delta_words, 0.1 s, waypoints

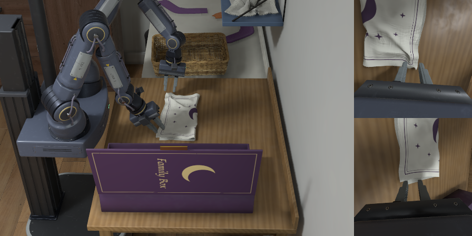R -98 1330 1649, 53 84 12, 85 -52 -5, 24. L -57 1332 1927, -14 98 -13, -99 -13 7, 28. Base. Camera 1382, -1 61 79, 100 2 0

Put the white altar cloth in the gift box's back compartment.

R left 4 up 8 near 1 tipaway 1 cw 2 tipleft 3 open 3 L right 3 up 10 near 2 cw 4 tipright 1 open 3
